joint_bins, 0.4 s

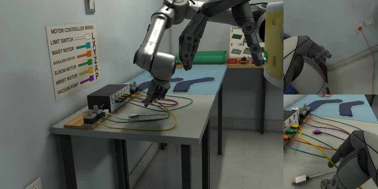R joints 104 15 -108 81 -89 100 20, 576 -31 74, 48 -16 -86, -32 -95 0, 15, tips 15 28 134, 16 73 135, 7 47 80, -11 44 71. L joints -20 77 64 128 93 -99 23, 370 564 320, 0 0 -100, -100 0 0, 104, tips 9 10 133, 25 -112 135, 7 -113 135, -11 -113 131. Torso joints 607. Base. Camera 444 1111 403, 13 -96 -25, -99 -12 -6

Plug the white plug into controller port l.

130 134 123 140 106 111 106 36 128 128 128 128 128 128 128 128 128 128 128 128 128 128 128 128 128 128 128 255 128 128 128 128 128 128 128 128 128 128 128 128 128 128 128 128
